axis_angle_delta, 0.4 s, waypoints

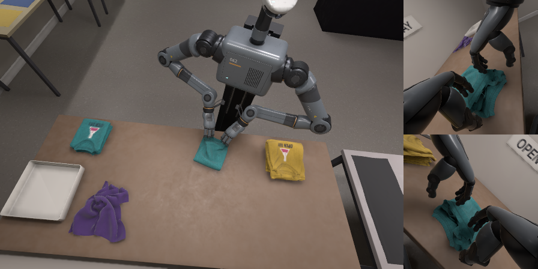R 277 -79 76, 4 0 -100, 89 45 3, 55, tips 17 11 123, 27 83 125, 6 83 125, -16 83 121. L 276 42 82, 3 -2 -100, -89 45 -4, 55, tips 16 -11 124, 27 -82 125, 6 -83 125, -16 -83 121. Base. Camera 877 40 1085, -48 -13 -87, -39 92 7

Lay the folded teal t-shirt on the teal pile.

right position: 1.4 0.3 -3.4; rotation: -0.03 -0.99 0.11 4.6; gripper: 6.6; thumb: 0.0 -0.6 0.0; index: 0.0 0.5 0.0; middle: 0.0 0.6 0.0; ring: 0.0 0.5 0.0
left position: 1.4 -0.3 -3.7; rotation: -0.01 -1.00 0.03 4.9; gripper: 6.6; thumb: 0.0 0.6 0.0; index: 0.0 -0.5 0.0; middle: 0.0 -0.6 0.0; ring: 0.0 -0.6 0.0
base: 0.0 0.0 0.0
